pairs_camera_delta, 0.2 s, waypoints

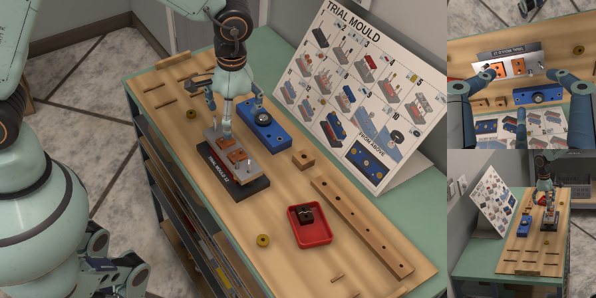R 18 -74 989, 1 66 75, 16 -74 65, 94, tips 0 -55 147, 48 27 147, -47 27 147. Base. Camera 848, -2 -66 -75

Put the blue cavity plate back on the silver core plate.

position x=+27 y=-19 z=+24 rotation rx=+0.3 ry=+9.4 rz=+10.5 grip=+4 thumb thumb_x=+0 thumb_y=-1 thumb_z=+0 index index_x=+2 index_y=+1 index_z=+0 middle middle_x=-2 middle_y=+1 middle_z=+0 | base forward=+0 left=+0 turn_left=+0.0
